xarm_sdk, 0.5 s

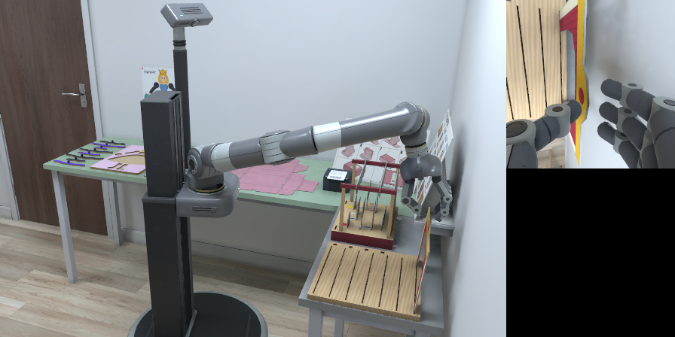R 782 -351 270, 30 -7 -95, 92 -23 31, 21, tips 0 -23 175, 30 21 178, 0 21 178, -30 21 178. Base. Camera 389 -1636 858, -9 93 -35, 100 10 0
arm.set_servo_cartesian([781.7, -351.3, 270.2, 162.0, -0.2, 76.2])
arm.set_gripper_position(116)
arm.move_thumb(0.0, -23.2, 175.4)
arm.move_index(30.3, 20.6, 177.9)
arm.move_middle(0.0, 20.8, 178.3)
arm.move_ring(-30.3, 20.8, 178.0)
base.move(0.0, 0.0, 0.0)

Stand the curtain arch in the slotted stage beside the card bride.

arm.set_servo_cartesian([782.0, -350.9, 229.4, 162.0, -0.2, 76.2])
arm.set_gripper_position(36)
arm.move_thumb(0.0, -16.8, 175.4)
arm.move_index(30.3, 12.5, 177.9)
arm.move_middle(0.0, 11.6, 178.4)
arm.move_ring(-30.3, 12.6, 178.1)
base.move(0.1, 0.0, 0.0)
